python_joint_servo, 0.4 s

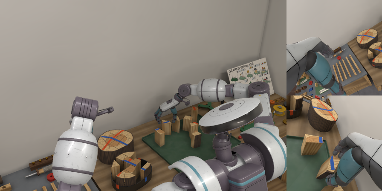R joints 120 49 -106 85 116 -45 -36, 820 -219 112, 1 1 -100, 50 87 2, 72, tips 21 12 153, 30 104 155, 5 104 154. L joints 107 94 -31 122 100 -101 31, 433 477 515, 0 0 -100, -100 0 0, 119, tips 21 14 152, 30 -130 154, 6 -130 154. Torso joints 459. Base. Camera -606 812 1368, 73 -44 -52, -52 -85 -1
right.servo_j([2.099, 0.862, -1.850, 1.490, 2.019, -0.784, -0.626])
right.gripper.move(0.072)
right.move_thumb(0.021, 0.012, 0.153)
right.move_index(0.030, 0.104, 0.155)
right.move_middle(0.005, 0.104, 0.154)
left.servo_j([1.873, 1.633, -0.539, 2.134, 1.744, -1.758, 0.541])
left.gripper.move(0.119)
left.move_thumb(0.021, 0.014, 0.152)
left.move_index(0.030, -0.130, 0.154)
left.move_middle(0.006, -0.130, 0.154)
torso.move(0.459)
base.move(0.000, 0.000, 0.000)

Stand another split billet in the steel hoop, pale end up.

right.servo_j([2.094, 0.862, -1.849, 1.489, 2.018, -0.781, -0.628])
right.gripper.move(0.066)
right.move_thumb(0.021, 0.018, 0.153)
right.move_index(0.030, 0.101, 0.155)
right.move_middle(0.005, 0.101, 0.154)
